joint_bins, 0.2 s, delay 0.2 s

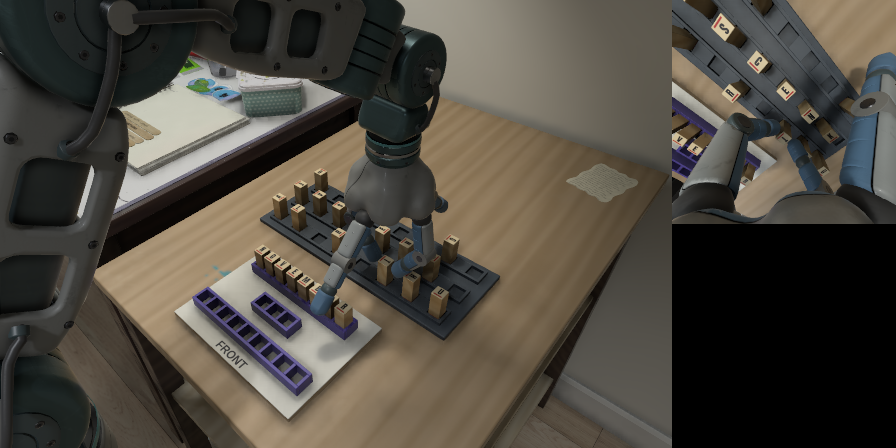R joints 39 -36 27 94 0 59 86, 603 -130 54, 0 0 -100, 0 -100 0, 21, tips 0 -20 157, 124 0 138, 0 20 157, -124 0 138. Torso joints 459. Base. Camera 236 -398 499, 54 53 -65, 68 -73 -3

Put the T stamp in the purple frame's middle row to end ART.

128 128 128 128 128 128 128 15 128 128 128 128 128 128 128 128 128 128 128 128 128 128 128 128
